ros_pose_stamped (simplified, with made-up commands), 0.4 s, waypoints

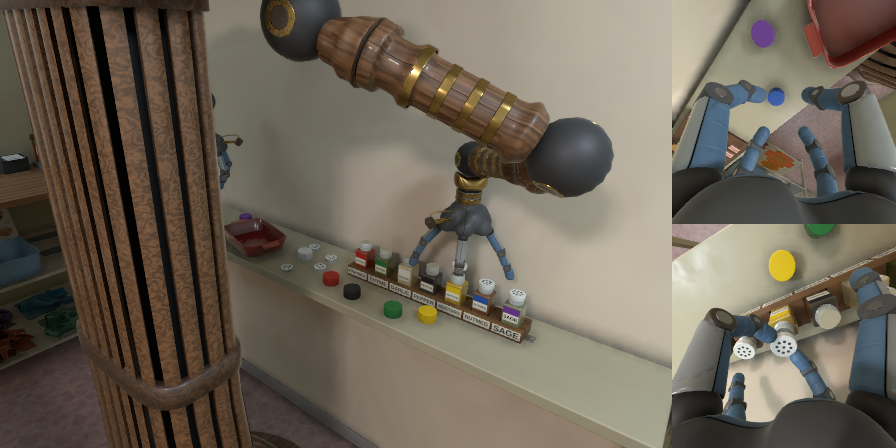R 506 -373 985, 1 1 -100, 93 38 1, 33, tips 0 -26 162, 116 0 177, 0 26 162, -121 0 175. L 441 559 1035, 1 0 -100, 0 -100 0, 75, tips 0 47 179, 47 0 179, 0 -47 179, -47 0 179. Base. Camera -485 -783 1531, 71 59 -39, 64 -77 1
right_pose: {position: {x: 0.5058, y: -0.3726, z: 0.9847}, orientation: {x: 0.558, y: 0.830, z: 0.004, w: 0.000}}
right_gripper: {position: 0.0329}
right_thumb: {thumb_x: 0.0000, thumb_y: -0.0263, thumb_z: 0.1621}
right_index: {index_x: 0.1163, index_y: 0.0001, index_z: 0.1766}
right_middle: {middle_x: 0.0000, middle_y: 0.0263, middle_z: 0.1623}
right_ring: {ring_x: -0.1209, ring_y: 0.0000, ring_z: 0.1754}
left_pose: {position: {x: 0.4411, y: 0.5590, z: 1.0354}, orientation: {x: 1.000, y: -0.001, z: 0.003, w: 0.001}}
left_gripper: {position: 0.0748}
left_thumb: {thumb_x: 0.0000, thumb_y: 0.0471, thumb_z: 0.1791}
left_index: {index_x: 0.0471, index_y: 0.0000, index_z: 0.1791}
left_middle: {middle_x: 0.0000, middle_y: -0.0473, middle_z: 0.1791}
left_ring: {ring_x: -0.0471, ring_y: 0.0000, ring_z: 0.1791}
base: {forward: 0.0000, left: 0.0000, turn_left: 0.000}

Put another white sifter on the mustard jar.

right_pose: {position: {x: 0.5062, y: -0.3725, z: 0.9724}, orientation: {x: 0.558, y: 0.830, z: 0.004, w: 0.000}}
right_gripper: {position: 0.0181}
right_thumb: {thumb_x: 0.0000, thumb_y: -0.0229, thumb_z: 0.1601}
right_index: {index_x: 0.1159, index_y: 0.0001, index_z: 0.1768}
right_middle: {middle_x: -0.0001, middle_y: 0.0207, middle_z: 0.1593}
right_ring: {ring_x: -0.1208, ring_y: 0.0000, ring_z: 0.1755}
left_pose: {position: {x: 0.4413, y: 0.5589, z: 1.0353}, orientation: {x: 1.000, y: -0.001, z: 0.003, w: 0.001}}
left_thumb: {thumb_x: 0.0000, thumb_y: 0.0472, thumb_z: 0.1791}
left_index: {index_x: 0.0472, index_y: 0.0000, index_z: 0.1790}
left_middle: {middle_x: 0.0000, middle_y: -0.0474, middle_z: 0.1791}
left_ring: {ring_x: -0.0472, ring_y: 0.0000, ring_z: 0.1790}
base: {forward: 0.0000, left: -0.0001, turn_left: 0.000}
